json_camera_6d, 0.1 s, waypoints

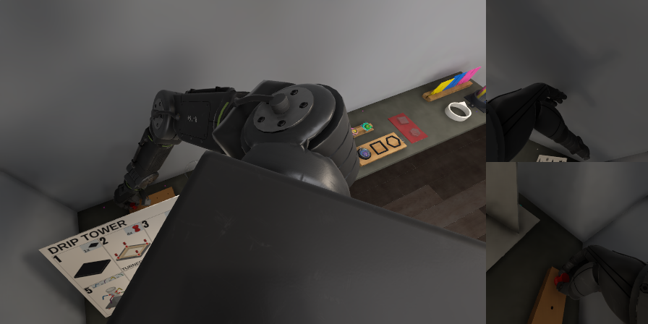R -382 148 817, 0 52 86, -97 19 -12, 6, tips 13 27 104, 20 47 106, 5 46 105, -8 33 55, -18 32 49. L -407 49 147, -57 -11 82, 54 -80 26, 81, tips 13 10 103, 18 -89 104, 3 -90 105, -11 -90 102, -24 -88 86. Base. Head -69 59. Camera 813, 0 -51 -86
{"right": {"position": [-0.382, 0.148, 0.817], "rotation": [0.224, 0.835, -0.503, -0.975, 0.191, -0.116], "gripper": 0.006, "thumb": [0.013, 0.027, 0.104], "index": [0.020, 0.047, 0.106], "middle": [0.005, 0.046, 0.105], "ring": [-0.008, 0.033, 0.055], "little": [-0.018, 0.032, 0.049]}, "left": {"position": [-0.407, 0.049, 0.147], "rotation": [-0.626, -0.586, -0.515, 0.537, -0.802, 0.261], "gripper": 0.081, "thumb": [0.013, 0.010, 0.103], "index": [0.018, -0.089, 0.104], "middle": [0.003, -0.090, 0.105], "ring": [-0.011, -0.090, 0.102], "little": [-0.024, -0.088, 0.086]}, "base": [0.000, 0.000, 0.000], "head": [-1.198, 1.031]}

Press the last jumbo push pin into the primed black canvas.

{"right": {"position": [-0.382, 0.147, 0.815], "rotation": [0.225, 0.833, -0.505, -0.974, 0.186, -0.127], "gripper": 0.000, "thumb": [0.014, 0.038, 0.101], "index": [0.019, 0.041, 0.104], "middle": [0.004, 0.042, 0.103], "ring": [-0.008, 0.033, 0.052], "little": [-0.018, 0.032, 0.047]}, "left": {"position": [-0.407, 0.049, 0.147], "rotation": [-0.626, -0.586, -0.515, 0.537, -0.802, 0.262], "gripper": 0.081, "thumb": [0.013, 0.010, 0.103], "index": [0.018, -0.089, 0.104], "middle": [0.003, -0.089, 0.105], "ring": [-0.011, -0.090, 0.102], "little": [-0.024, -0.088, 0.086]}, "base": [0.000, 0.000, 0.001], "head": [-1.196, 1.031]}
